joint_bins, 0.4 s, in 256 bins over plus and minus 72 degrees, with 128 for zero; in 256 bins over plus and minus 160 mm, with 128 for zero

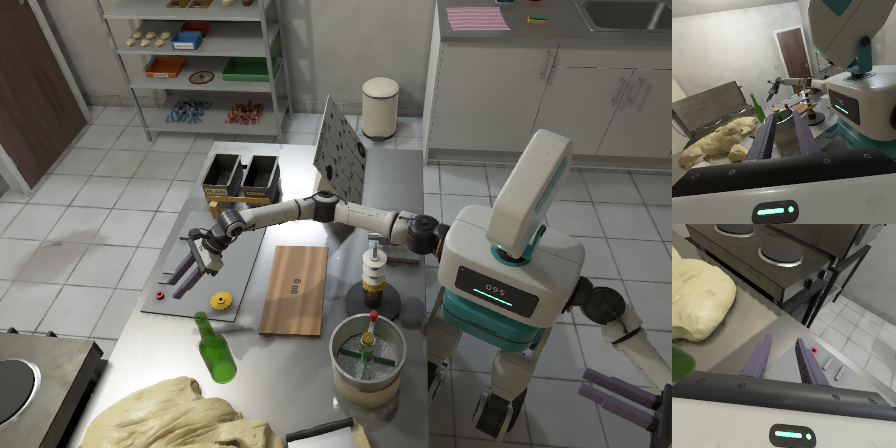R joints 88 85 -67 63 -107 57 7, 524 -784 137, 67 -40 -63, -50 -87 2, 43. L joints 49 58 1 98 -33 89 -46, 361 229 328, -5 -100 -7, -98 6 -18, 32. Torso joints 200. Base. Camera 948 49 1210, -58 -38 -72, -52 85 -3

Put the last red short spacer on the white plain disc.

130 121 107 105 123 109 144 87 130 128 127 127 128 128 128 63 125 128 128 128
